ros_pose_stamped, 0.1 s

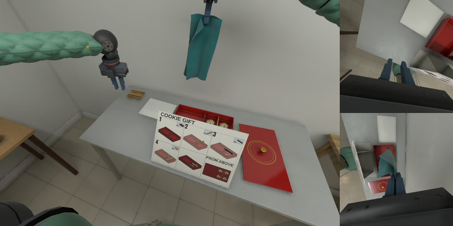R 840 -32 1412, 15 0 -99, 99 0 15, 2. L 676 345 1152, 0 -1 -100, 1 -100 1, 24. Base. Head 9 46. Camera 146 15 1565, 68 10 -72, 15 -99 0
right_pose: {position: {x: 0.8396, y: -0.0324, z: 1.4123}, orientation: {x: 0.707, y: 0.703, z: 0.052, w: 0.055}}
right_gripper: {position: 0.0022}
left_pose: {position: {x: 0.6758, y: 0.3446, z: 1.1519}, orientation: {x: 1.000, y: 0.004, z: 0.001, w: 0.003}}
left_gripper: {position: 0.0239}
base: {forward: 0.0000, left: 0.0000, turn_left: 0.000}
head: {pan: 0.149, tilt: 0.798}

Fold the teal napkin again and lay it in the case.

right_pose: {position: {x: 0.8394, y: -0.0319, z: 1.4124}, orientation: {x: 0.706, y: 0.704, z: 0.052, w: 0.055}}
right_gripper: {position: 0.0000}
left_pose: {position: {x: 0.6757, y: 0.3449, z: 1.1519}, orientation: {x: 1.000, y: 0.004, z: 0.001, w: 0.004}}
base: {forward: 0.0001, left: -0.0003, turn_left: 0.000}
head: {pan: 0.148, tilt: 0.798}
